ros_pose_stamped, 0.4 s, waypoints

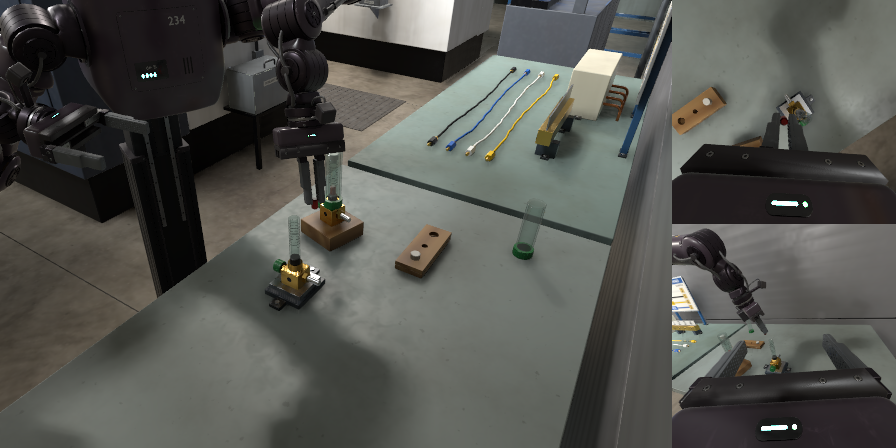R 438 -182 300, 74 66 -9, 66 -75 -5, 110. L 590 80 197, 30 -9 -95, -28 -96 0, 11. Base. Camera 1200 -312 628, -67 49 -56, 57 82 2
right_pose: {position: {x: 0.4377, y: -0.1818, z: 0.3004}, orientation: {x: -0.696, y: -0.247, z: -0.624, w: 0.255}}
right_gripper: {position: 0.1100}
left_pose: {position: {x: 0.5896, y: 0.0798, z: 0.1970}, orientation: {x: 0.977, y: -0.138, z: 0.158, w: 0.022}}
left_gripper: {position: 0.0108}
base: {forward: 0.0000, left: 0.0000, turn_left: 0.000}

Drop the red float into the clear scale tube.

right_pose: {position: {x: 0.4377, y: -0.1821, z: 0.3002}, orientation: {x: -0.696, y: -0.248, z: -0.624, w: 0.255}}
left_pose: {position: {x: 0.5820, y: 0.0402, z: 0.1981}, orientation: {x: 0.973, y: -0.165, z: 0.162, w: 0.026}}
left_gripper: {position: 0.0000}
